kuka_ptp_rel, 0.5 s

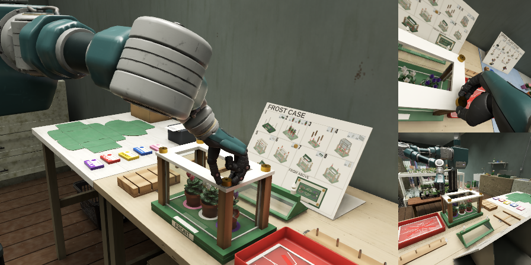R joints 89 89 -116 137 -150 67 -92, 394 -313 212, 0 -1 -100, 92 -39 1, 19, tips 15 29 124, 24 62 125, 6 63 125, -9 40 59, -21 40 53. Torso joints 861. Base. Camera -139 -849 565, 61 73 -30, 77 -64 1

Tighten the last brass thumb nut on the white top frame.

PTP_REL {A1 -0.82, A2 -21.35, A3 4.77, A4 -10.10, A5 26.95, A6 35.10, A7 58.46}
GRIP(3.4)
SET_thumb({thumb_x -0.1, thumb_y 1.7, thumb_z -0.9})
SET_index({index_x -0.2, index_y -1.3, index_z -1.1})
SET_middle({middle_x -0.7, middle_y -2.5, middle_z -0.3})
SET_ring({ring_x -0.4, ring_y 0.7, ring_z -1.5})
SET_little({little_x -0.5, little_y 1.3, little_z -2.2})
SET_torso({t1 -0.8})
